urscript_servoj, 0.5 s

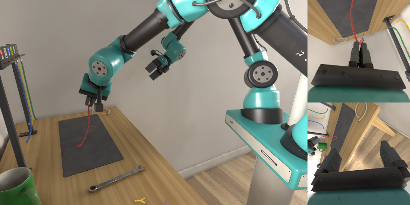R joints 22 14 120 102 16 83, 544 -356 203, 77 19 -60, -24 -79 -56, 94. L joints -20 52 79 -3 21 -66, 791 -17 172, 46 -44 -77, 89 22 40, 4. Camera 602 651 397, -7 -94 -34, -100 7 -1
servoj([0.3797, 0.2522, 2.0926, 1.7840, 0.2734, 1.4570]) # right
rq_move(0) # right
servoj([-0.3463, 0.9001, 1.3728, -0.0466, 0.3679, -1.1489]) # left
rq_move(243) # left

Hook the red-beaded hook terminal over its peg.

servoj([-0.3429, 0.8103, 1.3965, -0.4289, 0.3806, -1.1390]) # left
rq_move(254) # left
